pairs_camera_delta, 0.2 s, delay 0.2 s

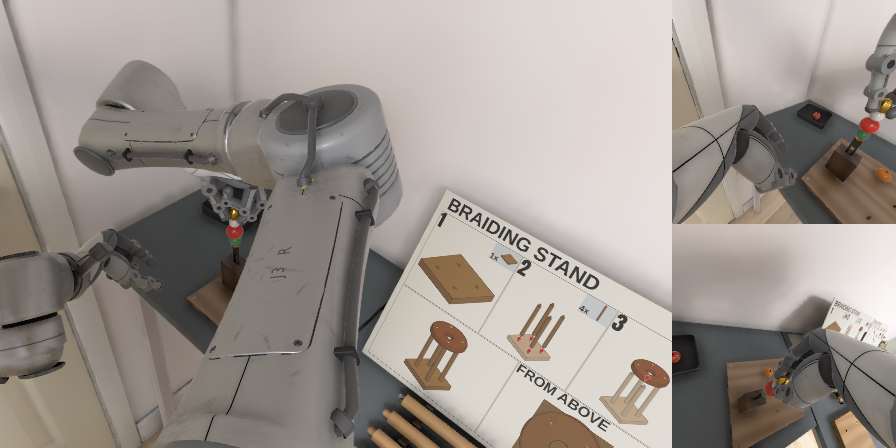R -161 -17 827, -11 73 67, 99 -1 17, 7, tips 17 39 134, 25 62 134, 7 64 135, -11 46 60. L -293 77 843, 53 41 74, 40 64 -65, 15, tips 15 -29 134, 16 -73 136, 7 -47 80, -11 -43 71. Base. Camera 737, 10 -74 -67

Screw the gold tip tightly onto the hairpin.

R: position x=+0 y=+2 z=-1 rotation rx=-0.7 ry=+2.4 rz=+1.9 grip=-7 thumb thumb_x=-1 thumb_y=+13 thumb_z=-5 index index_x=-1 index_y=-4 index_z=-1 middle middle_x=-1 middle_y=-8 middle_z=-4 ring ring_x=+0 ring_y=-1 ring_z=+0 | L: position x=+1 y=+0 z=+0 rotation rx=+0.0 ry=+0.0 rz=+0.1 grip=+1 thumb thumb_x=+0 thumb_y=+0 thumb_z=+0 index index_x=+0 index_y=+0 index_z=+0 middle middle_x=+0 middle_y=+0 middle_z=+0 ring ring_x=+0 ring_y=+0 ring_z=+0 | base forward=+0 left=+0 turn_left=+0.0
